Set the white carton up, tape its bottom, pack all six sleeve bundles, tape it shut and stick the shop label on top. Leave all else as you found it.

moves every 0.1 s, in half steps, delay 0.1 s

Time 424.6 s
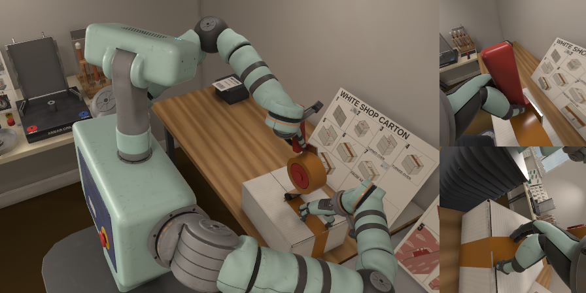C540 R560721431507596526408497538052t513507604i518572605m503572605e559668345 L546672459557582505543475413016t515476605i518448605m503448605e486607488

Rt502499500 L488494520t503462479
Ri500504500 L488502520
Rt501499501 L491510513
L495512507
L496506502i498523489m502515493
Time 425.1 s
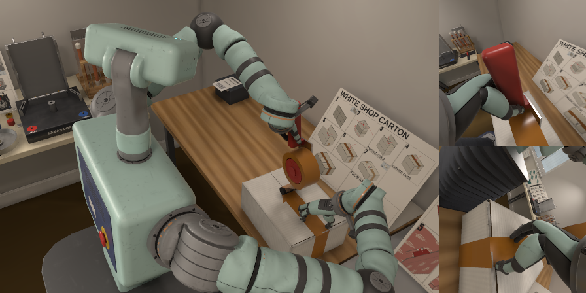C540 R560721431507596525408497538054t514506605i517572605m503572605e559668345 L544673463557582505543475413016t512475605i518448605m503446605e485608491

Ri501503500
hold
Rt500500499i501502500 Lm499513494
L498498502
Ri501501500 L495490505
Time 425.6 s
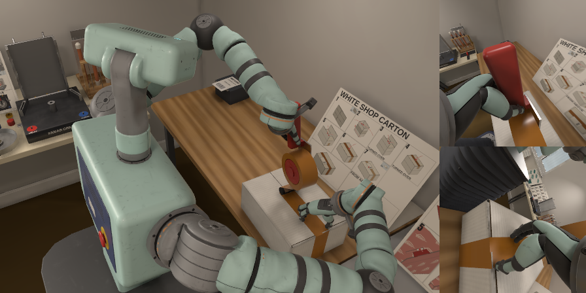C540 R560721431508596525408497539055t514506604i518574605m503572605e559668345 L544674463557582505543475413016t513475605i519448605m504446605e485608491

Rt499500500 L491482507
L490480515t507463479i498523488m500515493
Ri501500500 L486486522
Rt498500500 L485494526
Ri501499500 L485502526i500522489
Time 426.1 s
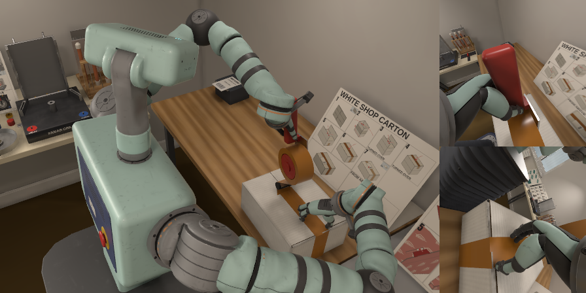C540 R560721431507596525408497539055t514506604i518574605m503572605e559668345 L542671468557582505543475413016t511475604i516447605m503446605e481606495

Rt498501500 L490510517
L495512507
Ri501499501 L496506502
Rt497502500 Li498523489
L498500500
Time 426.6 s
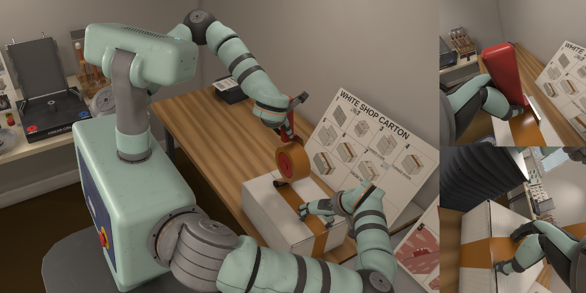C540 R560721431507596526408497539055t512506604i518574606m503572605e559668345 L540674470557582505543475413016t512475604i519448605m503446605e480607497

hold
Ri501498500 L498498500
L496490502
Rt499501501 L495482507
L492480515
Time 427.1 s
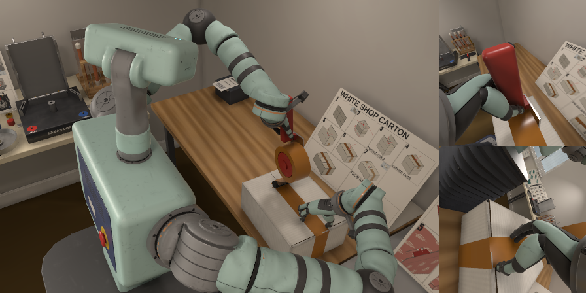C540 R560721431507596525408497539055t512506604i518573605m503572605e559668345 L540672471557582505543475413016t512475604i517448605m503446605e479606497

Rt500502501 L486486522
L483496526
L485504526
Rt500502499i501498500 L490510517
L495512509
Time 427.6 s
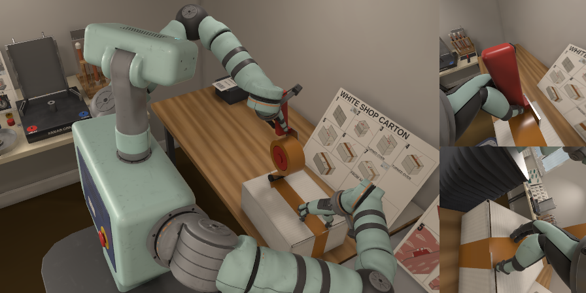C540 R560721431508596525408497539055t512506605i518573605m503572605e559668345 L537673476557582505543475413016t512475604i517448605m503446605e475606501

L498506502
Ri500497500
Rt500502500
hold
Rt501502500 L498498500
L498490502
Rt501503500 L497482506
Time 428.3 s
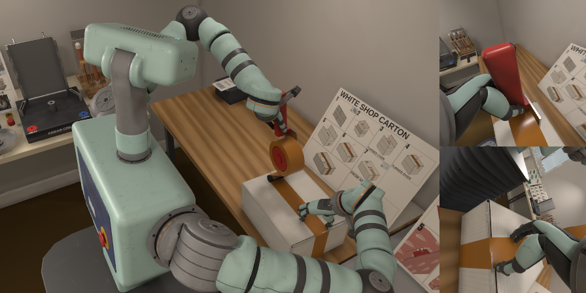C540 R560721431507596525408497539055t512505604i518573605m503572605e559668345 L537674477557582505543475413016t513475604i517448605m503447604e475607502

L492480515
Ri501496500 L486486520
L487494524
Rt501503501 L489502523
L490510515
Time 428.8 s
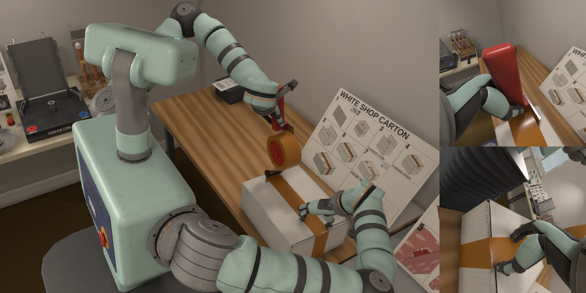C540 R560721431507596525408497539055t512505604i518573605m503572605e559668345 L535672482557582505543475413016t512475604i517448605m503447604e470606505

Rt501504501i500496501 L493514505
hold
L498500500
hold
hold
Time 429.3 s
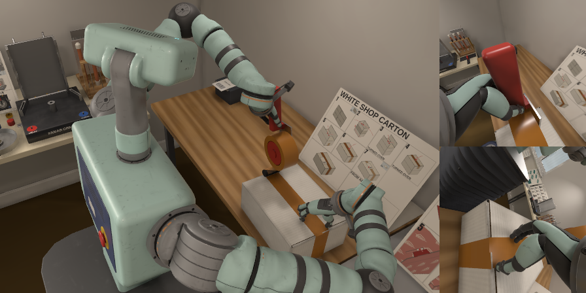C540 R560721431507596525408497539054t512506605i518573606m503572605e559668345 L534674483557582505543475413016t513475604i517448605m503447604e470607506

Rt502504500i500496500 L500494504496500498500
L499488508494500497500
L492488517489500495500
L481490530483500492500
L471498548474500485500
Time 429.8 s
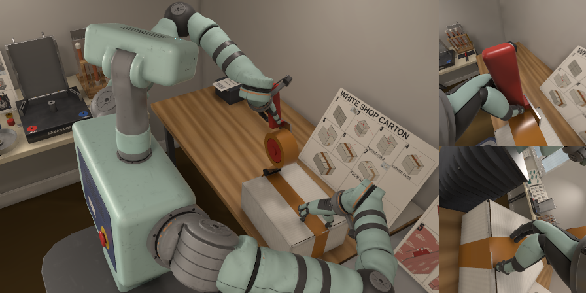C540 R560721431507596525408497538054t512506605i518573606m503572605e559668345 L532672487560580499542467416016t512475604i517448605m503447604e463608512

Rt502503499 L465506564464500482500
L461518579455502479500
Ri500495499 L456530590449502476500
L453546594444500472500
L453562594442500471500
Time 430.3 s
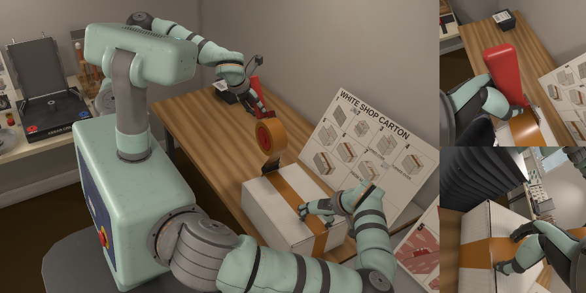C540 R560721431507596525408497538053t513506604i518571605m503572605e559668345 L523680507574559468531427438016t512475604i517448605m503446605e428624527

L456576588440500471500
Rt501504501i500498501 L463586577440500471500
Ri501499501 L472594568444498470500
L476600557448496472500
Ri501500500 L483600542451496474500
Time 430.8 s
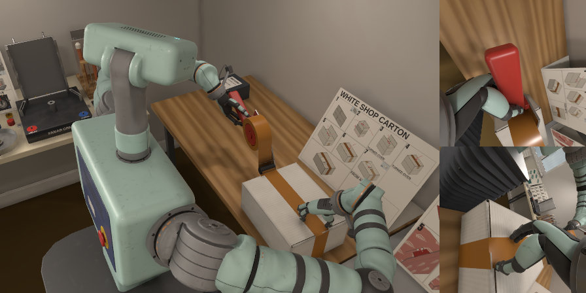C540 R560721431508596525408497539053t513506604i518570605m503572605e559668345 L514701525584519449510402481016t511475604i517448605m503446605e415635528

L489594527455498475500
Rt500504500 L493580513463498480500
Ri500501500 L496564502472498483500
L500548496479498488500
Rt499504500 L501532494483498492500
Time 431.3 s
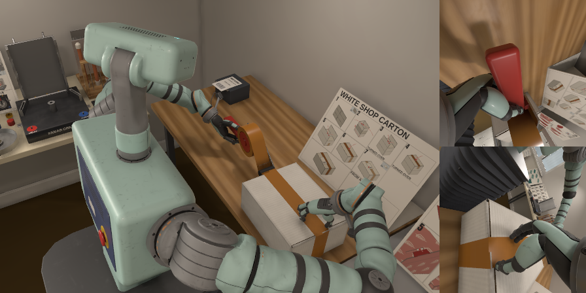C540 R560721431508596525408498539053t514506604i518571605m503572605e559668345 L512723531585486449492401515016t511475604i517448605m503446605e418661529

Ri500502500 L505516489
Ri500502501 L506504485496500498500t509463480
hold
Ri500503501
Rt499503500
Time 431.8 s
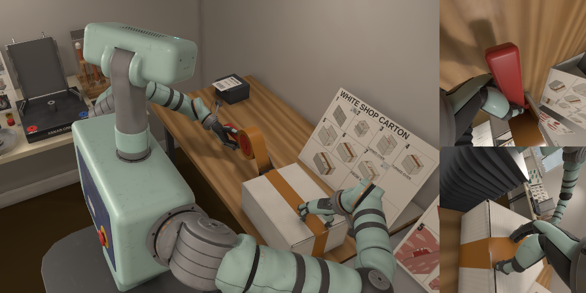C540 R560720431508597525408497538052t513507604i518570606m503572605e559668345 L512726530585481450490403520016t513475604i517448605m503446604e419668527

Ri500504500
L503496492
Ri500505499 L500500496e508502501
Rt498502500 L494504501e506504499
L494512503e508512497
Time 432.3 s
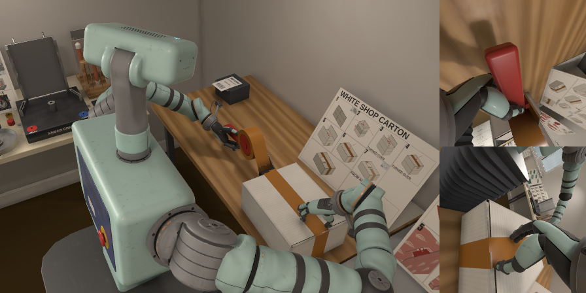C540 R560721431508597525408497539054t513507604i517573605m503572605e559668345 L512728531584481450490403520016t513475604i517448605m503446604e420668527

Rt499502501i501503500 L496518502
Ri501501500 L500520498
L503520494
Rt499501500i500499500 L507512489
L506502485t507462479m501514495
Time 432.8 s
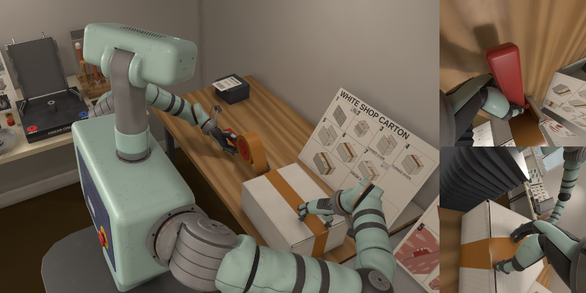C540 R560721431509597525408498539055t513507605i518575605m503572605e559668345 L512733530584481450490403520016t513475604i517448605m503446604e422672526

Ri500498500 L505496487
hold
Ri499498500
hold
Rt498501500i499500500m500502500 L505494491
Rt498500499 L502492498
R500504498 L497490506
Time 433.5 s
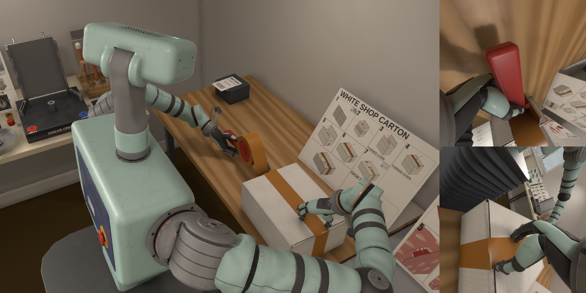C540 R560721431509597525408498539055t513506605i517574605m503573605e559668345 L512734530585481450490403520016t514475604i517448605m503447604e422672526

R500498498500500502500t498499500 L488480521500500500500
R500490496498502500500 L478468533502500502500
R497476490496506496500i501500500 L468454532504500502500
R496464482493512493500t501499500 L459444529504500502500
R495458474491518491500 L450440518504500502500
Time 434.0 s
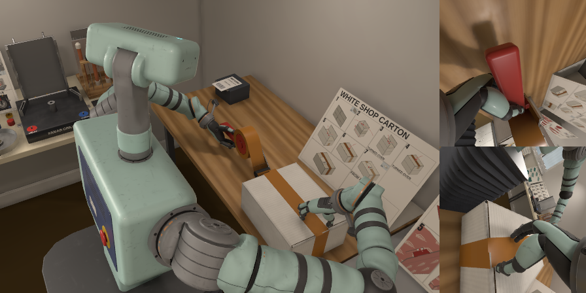C540 R560718430511597522409501542057t511505605i517575605m503574605e560665342 L507727538585484450492402517016t513475604i517448605m503446605e416664528

R494456466487524489500 L444438507
R496456462482530486500 L443442497
R498458462480532484500 L443448493500502498500
R495458460480532484500 L441450493
R495460460480532484500 L441450493
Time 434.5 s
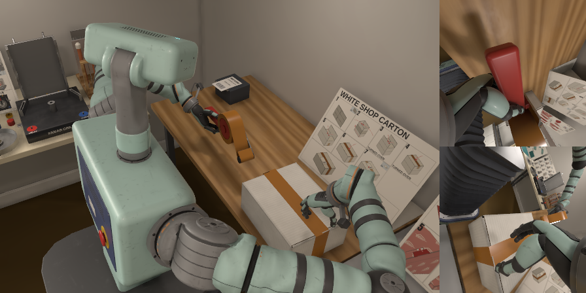C540 R559706421527596502425520563058t512504604i518575605m503574605e560653334 L491712539585486449493401514016t513475604i517448605m503446605e403649526

R498464466484530486500 L449456492
R498470470487524489500 L457462491
R497478478489518493500 L469470494
R498484484491512495500 L479480494
R499490492 L490488497
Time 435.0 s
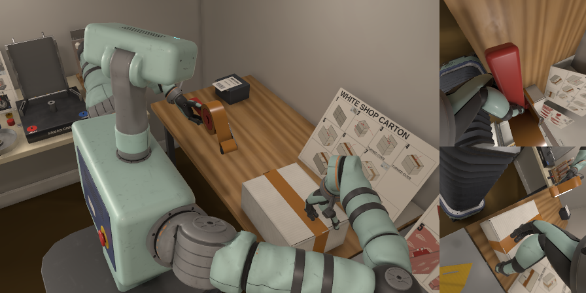C540 R559699413535592483443535574058t512504604i518575605m503574605e560646332 L480704538585486449493401514016t513475604i517448605m503446605e398639524

R500496496 L496494496498500500500
R500498496500500500500 L500496496
hold
hold
Lt506462479
hold
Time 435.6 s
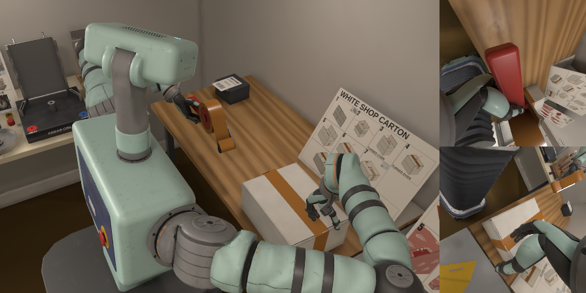C540 R559698412536591481445538575058t512504604i518575605m503574605e560645332 L479703538585486449493401515016t513475604i517448605m503446605e397638523

L497494494
hold
hold
hold
B500501498
B499505492
